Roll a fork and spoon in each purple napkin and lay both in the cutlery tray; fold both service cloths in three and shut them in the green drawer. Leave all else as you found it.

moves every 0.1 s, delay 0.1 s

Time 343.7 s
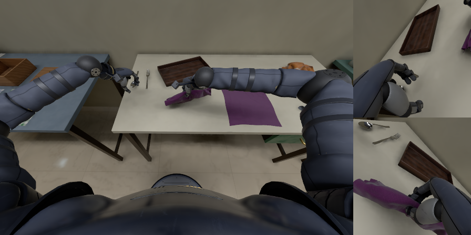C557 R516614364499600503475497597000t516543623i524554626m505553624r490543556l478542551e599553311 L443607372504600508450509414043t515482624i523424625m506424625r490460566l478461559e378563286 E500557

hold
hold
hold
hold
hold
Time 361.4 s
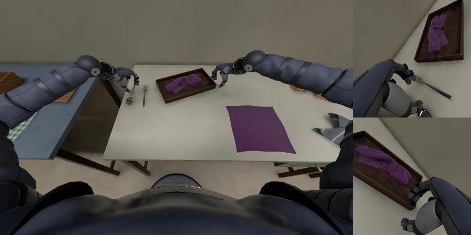C557 R558606381496600509463490592044t515517624i524576625m506576625r490540566l478539560e620549296 L443606373504600509450509414043t515482624i523424625m506424625r490460566l478461559e378563288 E500557

hold
hold
hold
hold
hold
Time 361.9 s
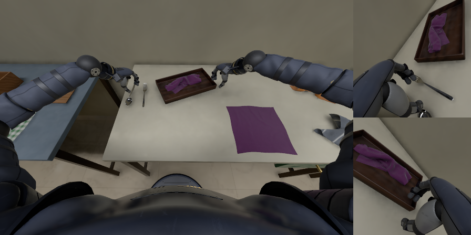C557 R558607381496600508463491592044t515517624i524576625m506576625r490540566l478539560e620549294 L443607372504600508450509414043t515482624i523424625m506424625r490460566l478461559e378563287 E500557

hold
R501499496500499500500t500501500i500499500m500499500
R509500479500495500500t500505500i500495500m500495500
R517503463499490499500
R520505455499487499500t500505500i500495500m500495500
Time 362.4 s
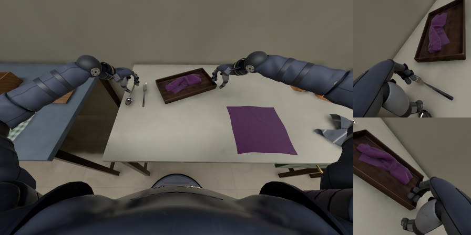C557 R560607377496600508460491591041t515519624i524575625m506575625r490540566l478539560e623548290 L443607372504600508450509414043t515482624i523424625m506424625r490460566l478461559e378563286 E500557

R520506455499486499500t500504500i500495500m500495500
R519507456499485499500t500504500i500495500m500495500
R517507458498485499500t500504500i500495500m500495500
R516508461498486499500t500504500i500495500m500495500
R516509464498486499500t500504500i500495500m500495500
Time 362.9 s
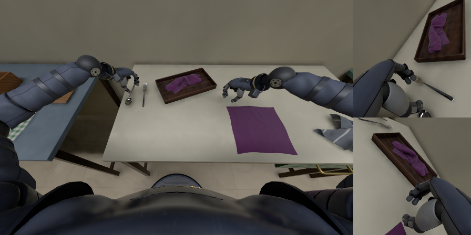C557 R570610353497600506437494577026t515525624i524566625m506567625r490540566l478539560e635549270 L443607372504600508450509414043t515482624i523424625m506424625r490460566l478461559e378563286 E500557

R515509467498486499500t500504500i500495500m500495500
R514510470499485499500t500504500i500495500m500495500
R511511474499485499500t500504500i500495500m500495500
R509511478498486499500t500505500i500496500m500496500
R508511483498486499500t500505500
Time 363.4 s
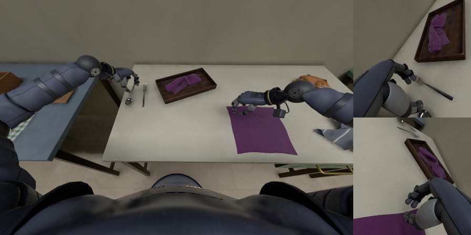C557 R578616335498600503418497557012t515531624i524558626m506559625r490540566l478539560e638550255 L443607372504600508450509414043t515482624i523424625m506424625r490460566l478461559e378563286 E500557

R507512486499486499500t500505500
R505512490499487499500t500505499i499497499m500497499
R503512493499489499500t500502500i500499500m500499500
R502514496499494499500
R501515498i500501500m500501500
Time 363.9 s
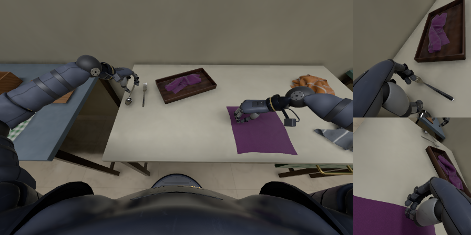C557 R581622328499600500407499536001t515538624i523555625m506555625r490540566l478539560e639551254 L443607372504600508450509414043t515482624i523424625m506424625r490460566l478461559e378563286 E500557

R501516498
R501517498
R501518499e499500507
R500517500
R500510500
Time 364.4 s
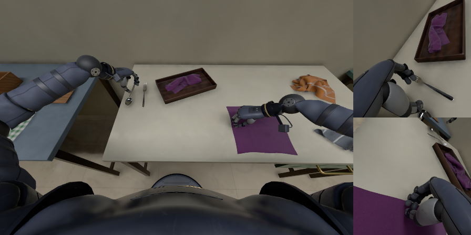C557 R582632326500600500406500534002t515538624i523555625m506556625r490540566l478539560e638552257 L443607372504600508450509414043t515482624i523424625m506424625r490460566l478461559e378563286 E500557

R500504499
hold
hold
R477502499 L500501503500503500500t500495500i500504500m500505500
R454502499500499500500t500499500 L500501505500507501500t500494500i500505500
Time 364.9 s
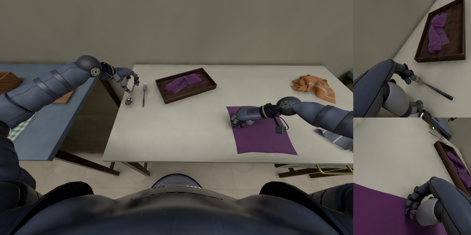C557 R582634327500600500406500535002t515538624i523555625m506556625r490540566l478539560e638552258 L443607372504600508450509414043t515482624i523424625m506424625r490460566l478461559e378563286 E500557

R445502498 L499502507499508501500t500494500i500505500m500505500
R444502498 L499502507499508500500t500496500i500505500m500505500
R444502498t501501500 L500501506500508500500t500499500i500502500m500502500
R445502498e482505538 L500501506500508501500t501493499i500504500m500504499r500500499
R447502498t502502500e479503539 L500502507499509501500t500498500m500502500r500501500
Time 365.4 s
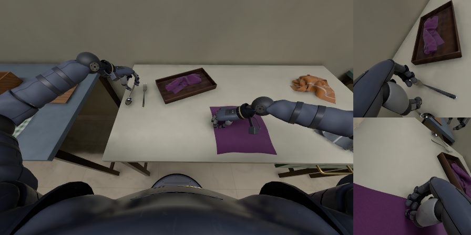C557 R554634326500600500406500534004t514536625i523555625m506556625r490540566l478539560e633555273 L443608375504600506438508422029t515475624i523431625m506431625r490460566l478461559e380564289 E500557

R448502498e478507536 L500502507499509501500t500493498i500504499m500504499r500500499
R449502498 L500502506500508501500t499501500i500501500m500499500r500500501
R451502497t502502499 L500502506500508500500m500499500
R455502497 L499501506499509500500
R457502498500499501500 L500502505499509501500i500499500
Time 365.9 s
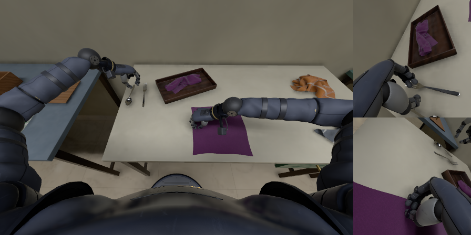C557 R526634326500600500406500533003t515537624i523555625m506556625r490540566l478539560e620559293 L443608378503600505426506433023t515472624i523434625m506433625r490460566l478461559e383565293 E500557

R459501499t501501500 L500502505500509501500
R462501499e471509522 L500502505500509500500r500500499
R464501499t500504499i500499500m500498499l501500499 L500502506500508500500
R466501499t500508497i500497499m500496498r500500497l501500497 L500502505499508501500
R469501499t500507498 L500502505499509501500
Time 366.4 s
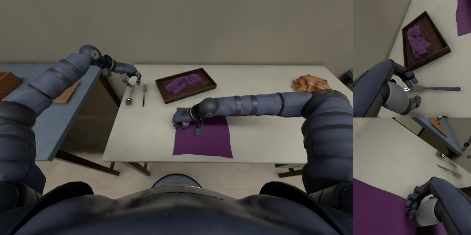C557 R505634325500600500405500532000t516539624i523554625m506555625r490540566l479539559e604565306 L443610381503600504416505447025t515473624i523433625m506433625r490460566l478461559e387566297 E500557

R472501499t500503499m500499500r500500497l501500497 L501502505500509501500
R474500499i500501500r500500497l500500498 L500502504500509501500
R476500499501499500500t500501500l500500498 L500501504500509501500
R479500499t500501500r500501497l500500498 L499502504499508501500
R481500499500500500500t500499500l500501498 L500502504499508500500
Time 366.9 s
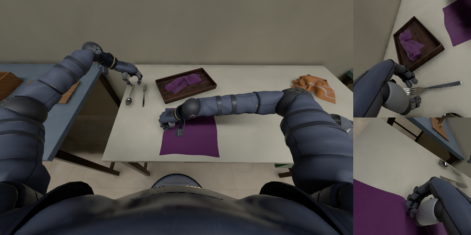C557 R489634325500600500405500532000t515542623i523553624m506553624r490540561l479540555e591570312 L443611383502600502408503462025t515473624i523433625m506433625r490460566l478461559e393566302 E500557

R484501500m500501500r500501499l500501499 L500502503500509501500
R486501500i500501501m500501501r500501501l500500501 L500502503500509501500
R489500500i500501501 L501502503499509501500
R491500499500499500500t500503499i500499500m500499499e491497504 L500502503499509501500
R493501499t500497502i501503501m500502501r500499505l500499504 L500503503500509501500
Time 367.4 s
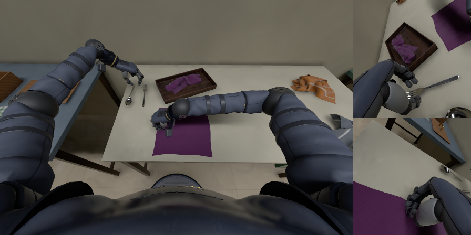C557 R481634325500600500405500532000t515541623i523553624m506554625r490541560l478540555e583571315 L443612385501600501402501478025t515473624i523433625m506433625r490460566l478461559e399566307 E500557

R496499500 L500503502500508500500
R498492500t500496501i501505502r500499505l501499504 L501502502500506500500
R500484500r500500502l501500502 L501502502500504501500
R502475500i499500500 L500502501
R503471500t500496500i500502499m500504500 L501502501500501500500
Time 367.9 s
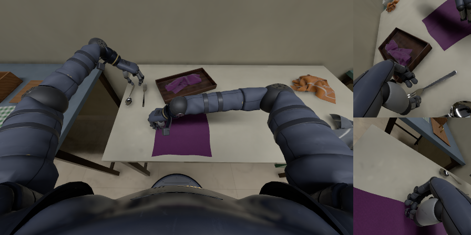C557 R479631325500600500405500531003t515538624i524557626m506555626r490540566l479539559e581569316 L443613387500600500400500491025t515473624i523433625m506433625r490460566l478461559e405565311 E500557

R505474500500502500500t500488500i500511499m500513499 L501502502500501500500
R509480500500504501500t500487500i500512500m500513500 L501503502500501500500
R514486501501506501500t500491500 L502503502500501500500
R518489501501506501500 L503503501500501500500
R523491502500506501500i500501500 L503502501500501500500
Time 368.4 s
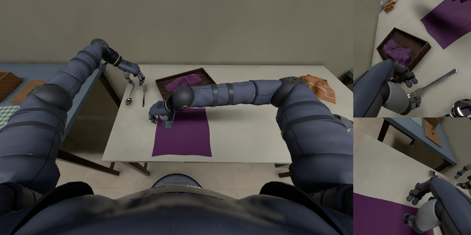C557 R483618325499600501407499536028t515525624i524568625m506568625r490540566l479539560e586563316 L444615388500600500400500493025t515473624i523433625m506433625r490460566l478461559e408565312 E500557

R528491503500507501500e527493489 L502502501500501500500
R534492503501507501500e532491485 L502502502500501500500
R539493503501506501500 L503503501500501500500
R544494504500506501500 L504503501500501500500
R548494504500507501500 L503503501500501500500
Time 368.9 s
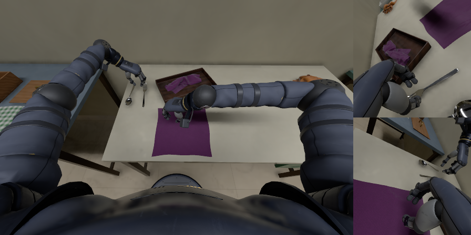C557 R500614326497600503412496548030t515524624i524569625m506569625r490540566l479539560e603559308 L445616388500600500400500495025t515473624i523433625m506433625r490460566l478461559e411566314 E500557

R551495505501507501500 L503503501500501500500
R553496505501506500500 L503503501500501500500
R553496504500505500500 L503503501
R553497505500505501500e532487455 L503502500
R553497505500505501500 L502502500500501500500
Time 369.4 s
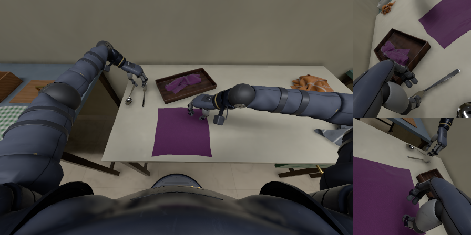C557 R528611329496600504419494558030t515524624i524569625m506569625r490540566l479539560e625555286 L447618389500600500400500497025t515473624i523433625m506433625r490460566l478461559e413566315 E500557

R553498505500505500500 L502502500
R553498506500505500500 L503502501
R553499506500505501500 L503503501500501500500
R553499505500504500500 L502502500
R553499505501504500500 L502502500
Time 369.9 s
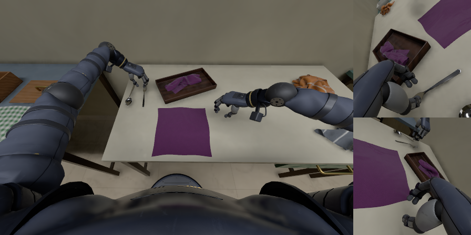C557 R558610331494600505425492566030t515524624i524569625m506569625r490540566l479539560e637550261 L448620389500600500400500499025t515473624i523433625m506433625r490460566l478461559e415566316 E500557

R553500505501504500500 L502502500
R549500505500504500500 L502502500500501500500
R530500503
hold
R500500500
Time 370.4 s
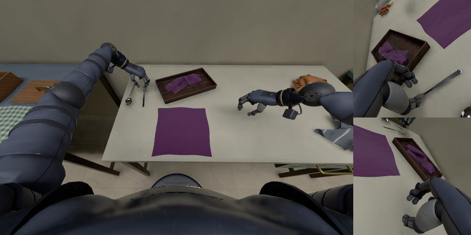C557 R583609334494600506430491571030t515524624i524569625m506569625r490540566l479539560e640548246 L449620389500600500400500500025t515473624i523433625m506433625r490460566l478461559e416567316 E500557

hold
L500501500t500501500
L501507501500499500500
L501514501500498500500
L500516502500497500500
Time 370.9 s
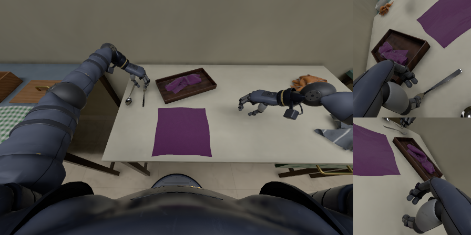C557 R583609334494600506430491571030t515524624i524569625m506569625r490540566l479539560e640548246 L450622390500600500400500499025t515473624i523433625m506433625r490460566l478461559e417567316 E500557

L500515502500497500500
L500514501500497500500
L500512500
L500510500501499500500
L500509500
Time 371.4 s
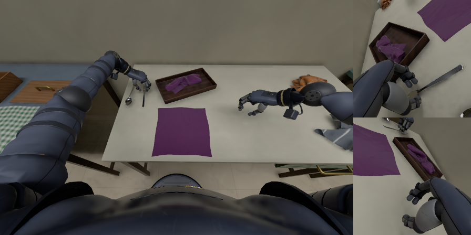C557 R583609334494600506430491571030t515524624i524569625m506569625r490540566l479539560e640548246 L450630390500600500400500495026t515474624i523433625m506433625r490460566l478461559e419570316 E500557

L500508500
L500507500
L500504500
hold
hold
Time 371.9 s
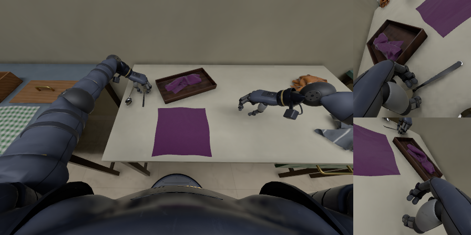C557 R583609334494600506430491571030t515524624i524569625m506569625r490540566l479539560e640548246 L450634390500600500400500494026t515474624i523433625m506433625r490460566l478461559e421572316 E500557

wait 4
L500500501
hold
hold
hold
Lt500496500i500505500m500504500
hold
